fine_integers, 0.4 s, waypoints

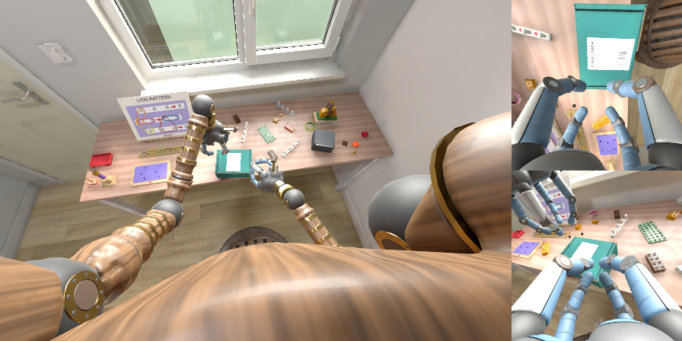R 488 -103 904, 83 36 -44, -17 -58 -80, 22, tips 0 -21 179, 20 0 179, 0 21 179, -21 0 179. L 629 67 924, 0 1 -100, -83 -56 0, 60, tips 0 40 179, 40 0 179, 0 -40 179, -39 0 179. Base. Camera 94 -14 1711, 42 -9 -90, -22 -98 0
48812,-10312,90371,-20599,7253,-10063,2167,0,-2062,17928,2038,-37,17920,-35,2065,17854,-2119,-28,17881,62915,6689,92402,-27691,14726,21,6018,0,3990,17901,4003,20,17888,-9,-3988,17900,-3949,-15,17903,0,0,0

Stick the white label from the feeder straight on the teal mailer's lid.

done
